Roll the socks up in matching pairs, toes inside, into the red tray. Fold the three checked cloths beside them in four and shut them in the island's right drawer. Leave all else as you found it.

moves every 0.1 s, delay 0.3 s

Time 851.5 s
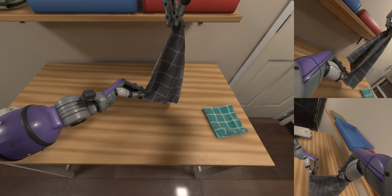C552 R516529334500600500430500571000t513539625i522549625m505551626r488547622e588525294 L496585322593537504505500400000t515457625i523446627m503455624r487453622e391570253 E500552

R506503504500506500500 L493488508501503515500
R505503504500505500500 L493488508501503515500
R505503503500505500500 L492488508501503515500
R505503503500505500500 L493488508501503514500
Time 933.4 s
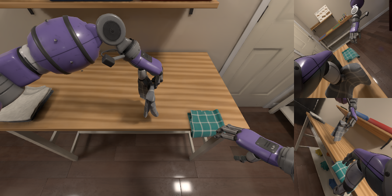C552 R572612284486596525445471579075t515502624i521592625m504592625r488592622e624526205 L503582328501600500400501501000t514459623i516444626m503447624r488451621e416545294 E500552

R498505501507514504500e496517492
R499506501506514503500e505502516
R499505502506513503500e511493539
R498505502507513504500e513496550
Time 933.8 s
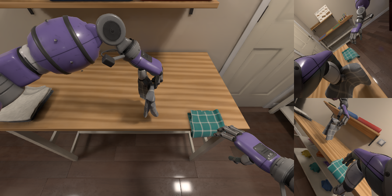C552 R571614285487592537463461584075t515502624i521592625m504592625r488592622e622534199 L503582328500600500400500501000t514459623i516444626m503447624r488451621e416545294 E500552

R498506502507513504500e509503553
R499509503509510503500e504512556
R499511505513507501500e499521557
R498512506514505500500e494528555
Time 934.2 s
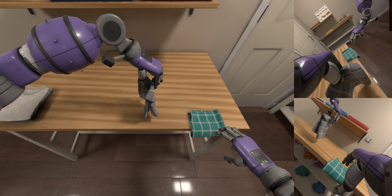C552 R570616286490587548482451585075t515502624i521592625m504592625r488592622e626533217 L503582328500600500400500501000t514459623i516444626m503447624r488451621e416545294 E500552

R498513506514505501500e490533544
R498512507515505501500e487536534
R498513506514505501500e485537524
R498513506514505501500e484536518
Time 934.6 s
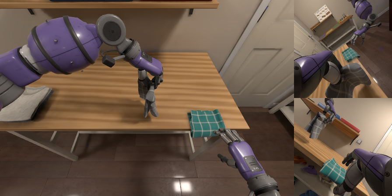C552 R570620288493576565490435575075t515502624i521592625m504592625r488592622e625543239 L503582327500600500400500501000t514459623i516444626m503447624r488451621e416545294 E500552

R498513507515505501500e483536512
R498513506514505501500e483534506
R498514507513505500500e483533502
R499518512508503500500e486526499
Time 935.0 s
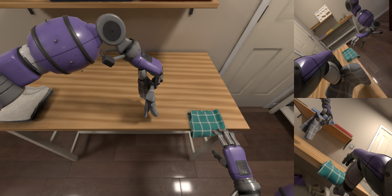C552 R569625292496561579497421561075t515502624i521592625m504592625r488592622e618559247 L503582328500600500400500501000t514459623i516444626m503447624r488451621e416545294 E500552

R499521517e489520497
R500515513e494511497
hold
hold
